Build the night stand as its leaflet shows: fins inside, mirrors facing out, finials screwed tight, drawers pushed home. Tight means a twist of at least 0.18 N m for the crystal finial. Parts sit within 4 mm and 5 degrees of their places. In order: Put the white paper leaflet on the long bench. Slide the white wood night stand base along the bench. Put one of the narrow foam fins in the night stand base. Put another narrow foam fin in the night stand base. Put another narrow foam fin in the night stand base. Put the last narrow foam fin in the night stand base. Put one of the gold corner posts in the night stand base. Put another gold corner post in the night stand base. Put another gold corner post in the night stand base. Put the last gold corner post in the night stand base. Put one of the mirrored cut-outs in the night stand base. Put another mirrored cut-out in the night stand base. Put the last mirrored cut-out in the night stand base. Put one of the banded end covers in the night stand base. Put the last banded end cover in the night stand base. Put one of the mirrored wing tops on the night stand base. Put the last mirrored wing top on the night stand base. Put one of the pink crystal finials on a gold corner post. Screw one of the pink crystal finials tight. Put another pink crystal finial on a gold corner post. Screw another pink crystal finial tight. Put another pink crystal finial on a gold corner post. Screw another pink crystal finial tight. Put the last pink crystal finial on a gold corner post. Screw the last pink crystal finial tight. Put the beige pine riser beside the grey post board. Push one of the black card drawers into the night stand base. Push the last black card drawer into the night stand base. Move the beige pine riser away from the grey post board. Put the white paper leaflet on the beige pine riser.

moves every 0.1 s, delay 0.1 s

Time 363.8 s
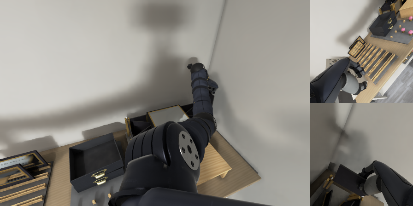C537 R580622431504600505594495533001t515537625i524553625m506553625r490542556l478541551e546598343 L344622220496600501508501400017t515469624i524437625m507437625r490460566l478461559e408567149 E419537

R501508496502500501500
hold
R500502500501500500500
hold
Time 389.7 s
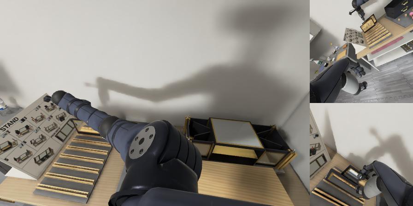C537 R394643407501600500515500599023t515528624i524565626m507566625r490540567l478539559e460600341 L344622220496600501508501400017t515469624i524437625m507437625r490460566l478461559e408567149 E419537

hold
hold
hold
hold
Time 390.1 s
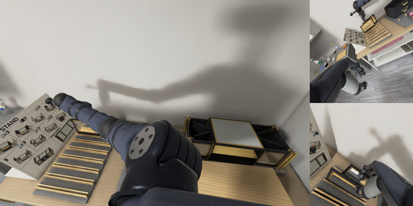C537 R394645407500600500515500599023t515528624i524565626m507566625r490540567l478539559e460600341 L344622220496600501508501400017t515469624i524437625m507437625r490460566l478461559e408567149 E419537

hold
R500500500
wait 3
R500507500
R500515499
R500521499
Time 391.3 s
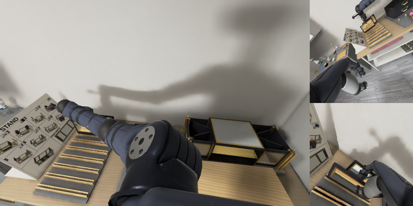C537 R394656407500600500515500599023t515528624i524565626m507566625r490540567l478539559e458601338 L344622220496600501508501400017t515469624i524437625m507437625r490460566l478461559e408567149 E419537

hold
R501500500
Rt500504500i500495500m500496500
Rt500505500i500494500m500495500
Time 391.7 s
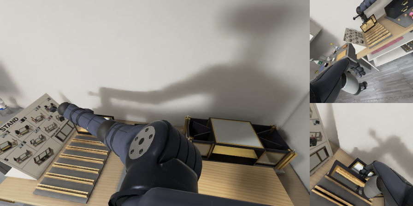C537 R394658407500600500515500599022t515528624i524565626m507566625r490540567l478539559e458601338 L344622220496600501508501400017t515469624i524437625m507437625r490460566l478461559e408567149 E419537

Rt500505500i500494500m500495500
Rt500504500i500494500m500495500
Rt500504500i500494500m500495500
Rt500504500i500494500m500495500
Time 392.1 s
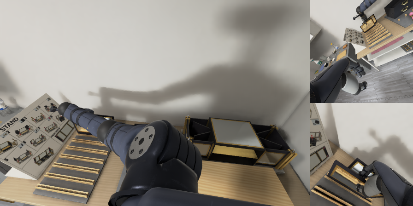C537 R394658407500600500515500599009t515534624i524557626m507559625r490540567l478539559e458601338 L344622220496600501508501400017t515469624i524437625m507437625r490460566l478461559e408567149 E419537

Rt500502500m500494499
Rt500499500i499499499m500494500
Rt500504499i499496499m500499500r500500499
Rt501510497i499495498m499499498r500500498l501500499
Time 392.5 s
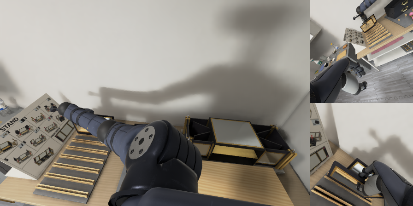C537 R394657407500600500515500599006t515533625i524554626m507553626r490540567l478539559e458601338 L344622220496600501508501400017t515469624i524437625m507437625r490460566l478461559e408567149 E419537

Rt501515495i499493498m499498497r500500497l501501497
Rm499496498r500500497
Rr500500497l501500497
Rt501512496i498492497m500495498r500500497l500500498
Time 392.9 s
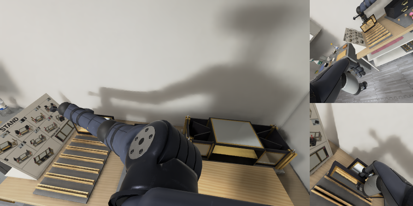C537 R394657407500600500515500599004t515536624i525554626m506555625r490540563l479540556e458601338 L344622220496600501508501400017t515469624i524437625m507437625r490460566l478461559e408567149 E419537

Rr500500497l500500498
hold
Rr500501497l500501498
R500498500
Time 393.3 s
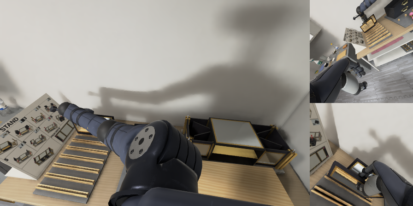C537 R394657407500600500515500599004t515535624i525553626m506554625r490540560l478540553e458601338 L344622220496600501508501400017t515469624i524437625m507437625r490460566l478461559e408567149 E419537

R500490500
R500479500r500501498l500501498
R500465500
R501452500
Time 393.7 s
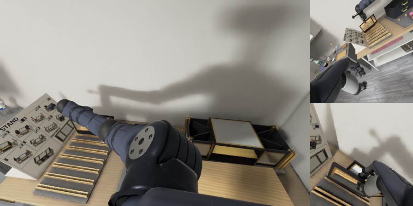C537 R394651407500600500515500599004t515535624i525553626m506554625r490542557l478541551e459601339 L344622220496600501508501400017t515469624i524437625m507437625r490460566l478461559e408567149 E419537

R501442500r500501499
R500438499e499483512
R500440500
R500446500
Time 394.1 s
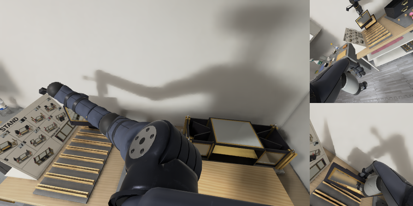C537 R394624407500600500515500599004t515536624i525553626m506555625r490543556l478541551e459595344 L344622220496600501508501400017t515469624i524437625m507437625r490460566l478461559e408567149 E419537

R500459500
R500473500
R500487500
hold
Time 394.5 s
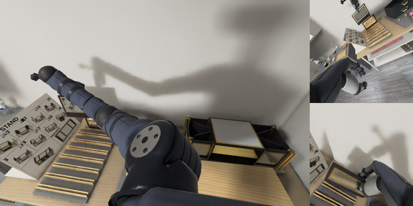C537 R394611407500600500515500599004t515536624i525553626m506555625r490543556l478541551e457589345 L344622220496600501508501400017t515469624i524437625m507437625r490460566l478461559e408567149 E419537

hold
hold
hold
R500499499e506495507
Re510489513
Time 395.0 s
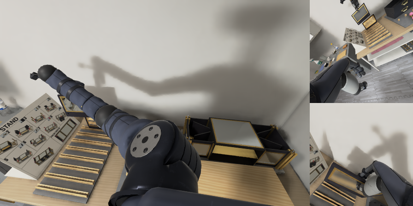C537 R394611407500600500515500599004t515536624i525553626m506555625r490543556l478541551e458589346 L344622220496600501508501400017t515469624i524437625m507437625r490460566l478461559e408567149 E419537

Re512487514
Re511487513
Re511485513
Re510485511
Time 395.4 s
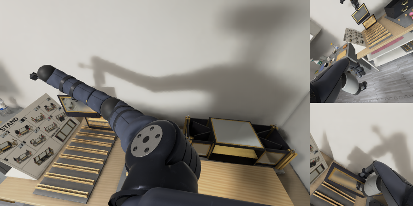C537 R394611407500600500515500599004t515536624i525553626m506555625r490543556l478541551e462584351 L344622220496600501508501400017t515469624i524437625m507437625r490460566l478461559e408567149 E419537

Re508485510
Re508484509
Re507484508
Re506484507
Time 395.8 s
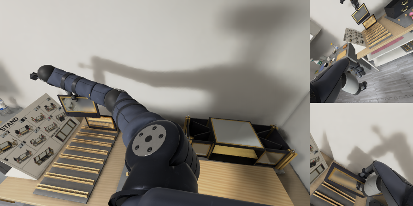C537 R394611407500600500515500599004t515536624i525553626m506555625r490543556l478541551e465578355 L344622220496600501508501400017t515469624i524437625m507437625r490460566l478461559e408567149 E419537

Re505485506
Re505482506
Rt503512496e504483505
Re503484504
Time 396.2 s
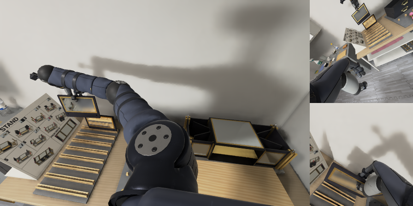C537 R394611407500600500515500599004t515536624i525553626m506555625r490543556l478541551e468569359 L344622220496600501508501400017t515469624i524437625m507437625r490460566l478461559e408567149 E419537

Re502485503
Re502485502
R501500500e503485502
Re501483502
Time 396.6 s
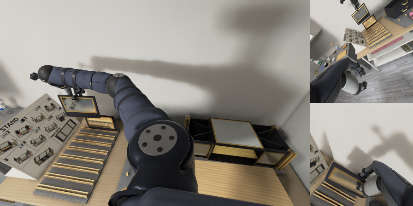C537 R394612407500600500515500599004t515536624i525553626m506555625r490543556l478541551e469563360 L344622220496600501508501400017t515469624i524437625m507437625r490460566l478461559e408567149 E419537

hold
hold
hold
R498492496500499500500
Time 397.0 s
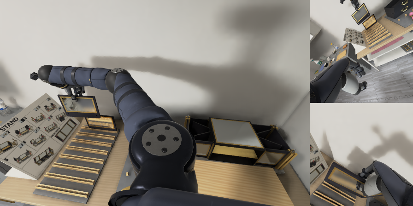C537 R394611407500600500515500599004t515536624i525553626m506555625r490543556l478541551e469560360 L344622220496600501508501400017t515469624i524437625m507437625r490460566l478461559e408567149 E419537

R495483490500498500500
R491473479500496500500e499488500
R486467469500494500500e496486498
R483465459500493500500e493485496
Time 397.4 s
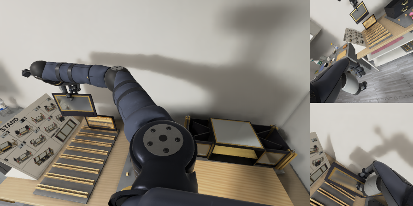C537 R390601399500600500510500600004t515536624i525553626m506555625r490543556l478541551e468557359 L344622220496600501508501400017t515469624i524437625m507437625r490460566l478461559e408567149 E419537

R482467451500491500500e492489496
R482471447500490500500e491492495
R483476445499490500500e487490493
R486482442499490499500
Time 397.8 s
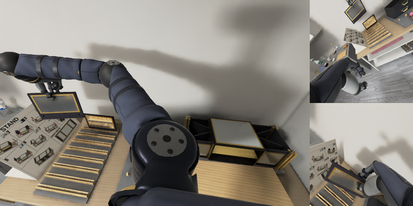C537 R382588377499600500496500600004t515536624i525553626m506555625r490543556l478541551e464551357 L344622220496600501508501400017t515469624i524437625m507437625r490460566l478461559e408567149 E419537

R488483440500489499500
R491486439500488500500
R494489438499488500500e486495491
R497492438499488500500e485495490
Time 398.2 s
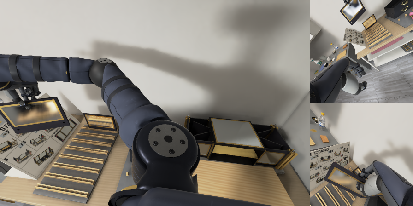C537 R379583354500600501481499598004t515536624i525553626m506555625r490543556l478541551e460550355 L344622220496600501508501400017t515469624i524437625m507437625r490460566l478461559e408567149 E419537

R500493438499488500500e486488489
R504497437500487500500e489480489
R507499437500487500500e491474488
R511501438499487499500e490475486
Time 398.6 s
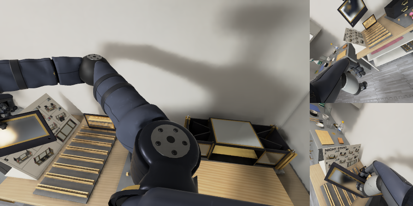C537 R379581323499600501461499592004t515536624i525553626m506555625r490543556l478541551e453542349 L344622220496600501508501400017t515469624i524437625m507437625r490460566l478461559e408567149 E419537

R514504439499487499500e489479485
R517508441499486500500e489484485
R520512443499486500500e488485483
R524516445499486499500e487491484
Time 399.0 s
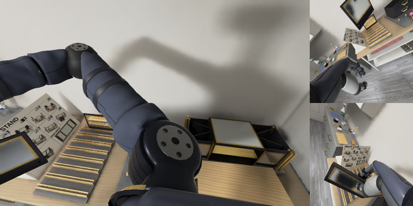C537 R386584298499600500443499582004t515536624i525553626m506555625r490543556l478541551e449534342 L344622220496600501508501400017t515469624i524437625m507437625r490460566l478461559e408567149 E419537

R527521447500486499500e484500484
R528528452500487500500e482507483
R528533457499488500500
R525537466499489499500
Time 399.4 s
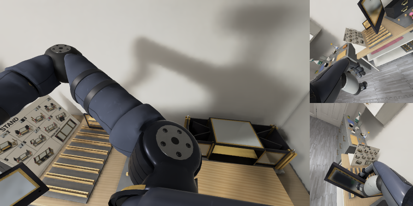C537 R398596277499600500428499570004t515536624i525553626m506555625r490543556l478541551e441536335 L344622220496600501508501400017t515469624i524437625m507437625r490460566l478461559e408567149 E419537

R520539475500491499500
R513532485500495500500
R508523492499497500500
R504512496
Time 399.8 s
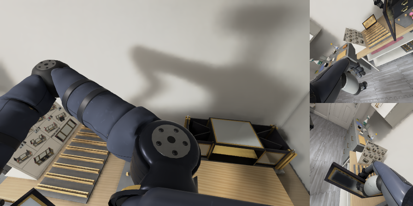C537 R404609269500600500422500563004t515536624i525553626m506555625r490543556l478541551e436542331 L344622220496600501508501400017t515469624i524437625m507437625r490460566l478461559e408567149 E419537

hold
hold
hold
L502500501501497495500t500504500i500495500m500495500
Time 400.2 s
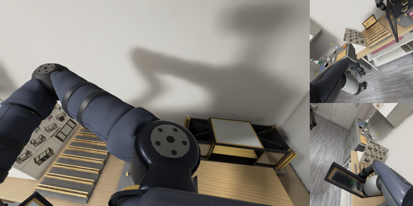C537 R405611269500600500422500562004t515536624i525553626m506555625r490543556l478541551e436544331 L344622220496600501508501400017t515469624i524437625m507437625r490460566l478461559e408567149 E419537

L505500503501494490500
L510500506502490483500
L516500508504487477500
L521501509507484473500
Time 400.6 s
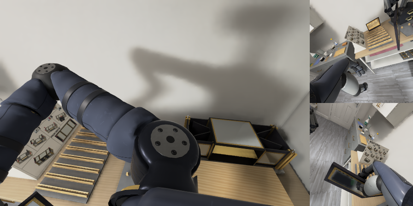C537 R405611269500600500422500562004t515536624i525553626m506555625r490543556l478541551e436544331 L348622222514599504520501402026t515473624i524433625m507432625r490460566l478461559e408568151 E419537

L525502511509482471500
L527502510512481470500e508516486
Re500496498 L528502510514481471500e511518480
L529503510516481472500e515523475
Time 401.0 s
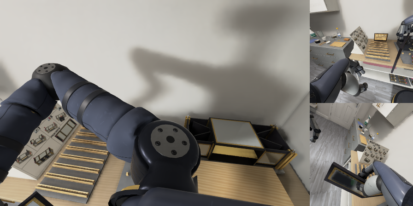C537 R405610269500600500422500563004t515536624i525553626m506555625r490543556l478541551e436544331 L360622227550582527545501411026t515473624i524432625m507432625r490460566l478461559e409573149 E419537

L530504510518481473500e520528472
L530505509520481474500e526536472
L529505510521482476500e532545476
L526507513518485482500e532546485
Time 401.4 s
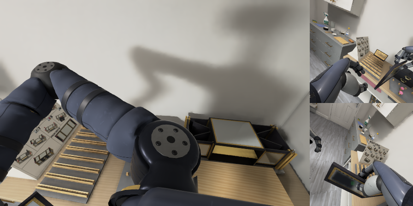C537 R405611269500600500422500562004t515536624i525553626m506555625r490543556l478541551e436543330 L373622233564547561569501427026t515473624i524432625m507432625r490460566l478461559e418585138 E419537

L523508516513489488500e528540495
L518506517507494493500e518525501
L514506516e507512503
L508503510
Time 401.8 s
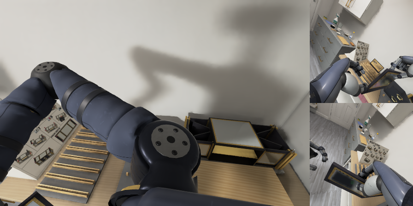C537 R405611269500600500422500562004t515536624i525553626m506555625r490543556l478541551e436543330 L382625241560526575578500438026t515473624i524432625m507432625r490460566l478461559e429602135 E419537

R500500500
hold
hold
hold
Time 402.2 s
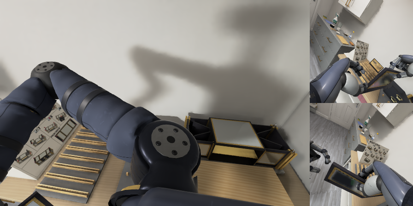C537 R405610269500600500422500562004t515536624i525553626m506555625r490543556l478541551e436543331 L383625242561526575578500437026t515473624i524432625m507432625r490460566l478461559e429602135 E419537

hold
L508502503499498499500
L516504506498495498500
L519504508498495497500
L517504509498496498500
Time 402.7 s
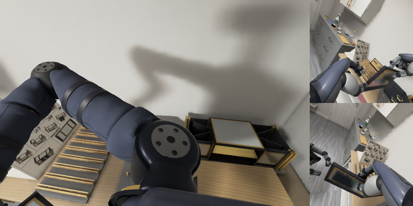C537 R405610269500600500422500562004t515536624i525553626m506555625r490543556l478541551e436543330 L387626243558526577580497440026t515473624i524432625m507432625r490460566l478461559e431602133 E419537

L514505512
L510504512
L505503508
L502501503
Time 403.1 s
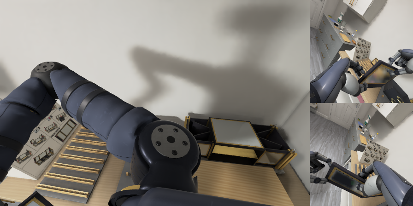C537 R405610269500600500422500562004t515536624i525553626m506555625r490543556l478541551e436543330 L392627248556526578582495443026t515473624i524432625m507432625r490460566l478461559e431602132 E419537

hold
Lt500495500i500504500m500504500
Lt500494500m500505500
Lt500494500i500505500m500505500
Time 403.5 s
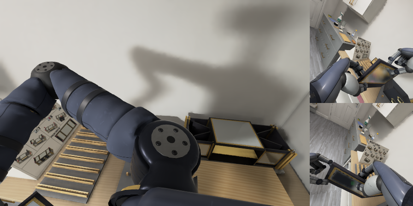C537 R405610269500600500422500562004t515536624i525553626m506555625r490543556l478541551e436543331 L393628248556526578582495443022t515471624i524434625m507434625r490460566l478461559e431602133 E419537

Lt500495500i500505500m500505500
Lt500496500i500505500m500505500
Rt502511497i497492497m499494497 Lt500496500i500505500m500505500
Lt500495500i500505500m500506500
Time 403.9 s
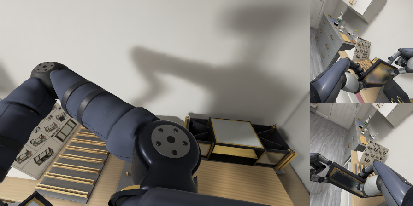C537 R405610269500600500422500562004t515536624i525553626m506555625r490543556l478541551e436543330 L393628248556526578582495443009t515465625i524441625m507441625r490460566l478461559e431602132 E419537

Lt500495500i500505500m500506500
L500500500t500499500i500502500m499501500
Lt501494498i499502499m499502498
Lt501489496i499503498m499504497r500499498l501500498
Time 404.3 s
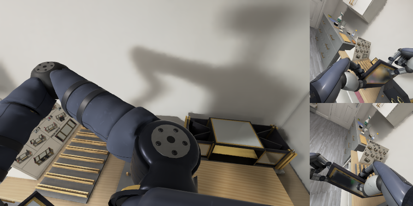C537 R405610269500600500422500562004t514535624i524553626m506554625r490543556l478541551e436543330 L393628248556526578582495443005t515464625i524444626m506444626r490460566l478461559e431602132 E419537

Lt501487495i498505498m500506497r500500497
Lr500500497l501500497
Li499506498m500507497r500500497
Lr500500497l501500498
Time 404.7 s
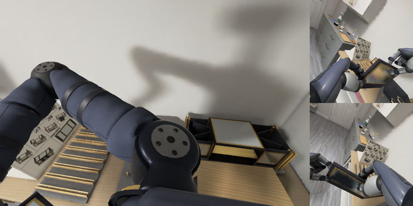C537 R405610269500600500422500562004t515535624i524553626m506554625r490543556l478541551e436543330 L393628248556526578582495443003t515462624i523443625m507444626r490460563l479461557e431602133 E419537

Lr500500497l500500498
hold
Rt501509497i499495498m500496498 Lr500499497l500500498
Rt500503499i500498499m500499499
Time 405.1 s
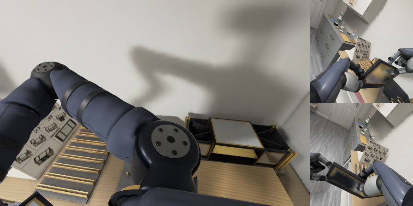C537 R405610269500600500422500562004t515535624i524553626m506554625r490543556l478541551e436543330 L393628248556526578582495443003t515462624i524444625m507444625r490460559l479460554e431602133 E419537

Rt500499500i500501500m500501500 Lr500499498l500499498
Rt500498500i500502500m500502500
Rt500497500i500503500m500503500
Rt500496500i499504500m500504500 Lr500499499l500499499
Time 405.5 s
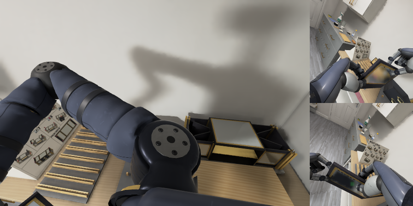C537 R405610269500600500422500562008t514533624i524555626m506556625r490543556l478541551e436543330 L393628248556526578582495443003t515462624i524444625m507444625r490459557l478460552e431602133 E419537

Rt501490500i499512500m500511500r500499502l500499504
Rt501494500i500512500m500510500r500498506l500499503
Rr500500505l501498505 Lr499498499
Rr500499503l500500503
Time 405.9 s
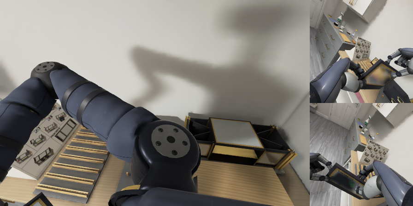C537 R405610269500600500422500562025t515525624i523565626m506566625r490541559l478541553e436543330 L393628248556526578582495443003t515462624i524444625m507444625r490458556l478459551e431602132 E419537

Rr500500502l500500503
Rr500500502l500500503
R500499500r500500502
R500491500r500500502
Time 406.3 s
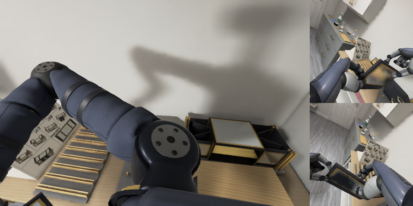C537 R405610269500600500422500562028t515525624i524568626m506568625r490541564l478540558e436543330 L393628248556526578582495443003t515462624i524444625m507444625r490457556l478459551e431602132 E419537

R500481500r500500502
R500472500r500500502l501500501
R501467500r500499501e506481500
R501469500e508473499
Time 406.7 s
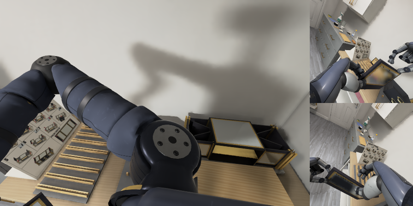C537 R405600269500600500422500563028t515525624i524568626m506568625r490541566l479540560e438537331 L393628248556526578582495443003t515462624i524444625m507444625r490457556l478459551e431602132 E419537

R500476500e508473498
R500487500e505484498
hold
R500500500
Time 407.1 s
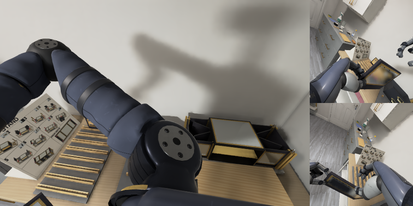C537 R405593269500600500422500562028t515525624i524568626m506568625r490540566l479540560e440530331 L393628248556526578582495443003t515462624i524444625m507444625r490457556l478459551e431603133 E419537

hold
hold
B500500498
B500500495
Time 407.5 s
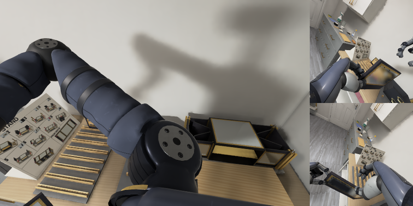C537 R405593269500600500422500562028t515525624i524568626m506568625r490540566l479540560e440530331 L393628248556526578582495443003t515462624i524444625m507444625r490457556l478459551e431602133 E419537

B500500490
B500500485
B500500481
B500500478
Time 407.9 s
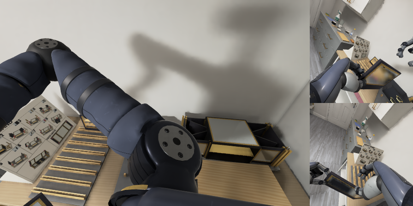C537 R405593269500600500422500562028t515525624i524568626m506568625r490540566l479540560e440530331 L393628248556526578582495443003t515462624i524444625m507444625r490457556l478459551e431602133 E419537

B500500474
B500500470
L500500501 B500500466
B500500462
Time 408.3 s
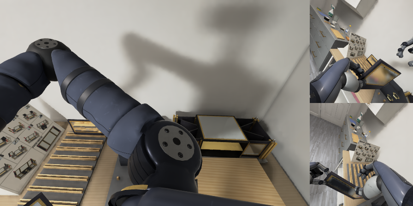C537 R405593269500600500422500562028t515525624i524568626m506568625r490540566l479540560e439530330 L393628248556526578582495443003t515462624i524444625m507444625r490457556l478459551e433602132 E419537

B500500458
B500500455
R501500501 B500500451
B500500448
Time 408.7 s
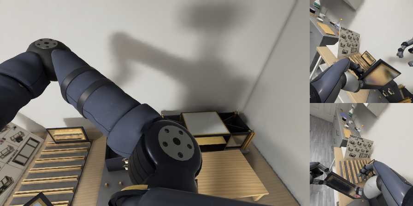C537 R405593269500600500422500562028t515525624i524568626m506568625r490540566l479540560e440530331 L393628249556526578582495443003t515462624i524444625m507444625r490457556l478459551e431603133 E419537

B500500445
B500500442
B500500438
L501499501 B500500435
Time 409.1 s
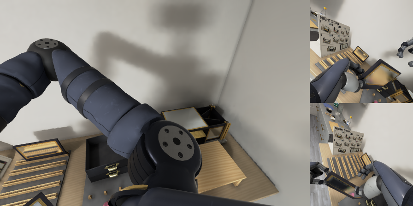C537 R405593269500600500422500562028t515525624i524568626m506568625r490540566l479540560e438530329 L393628249556526578582495443003t515462624i524444625m507444625r490457556l478459551e434603131 E419537

B500500432
B500500430
B500500428
B500500425
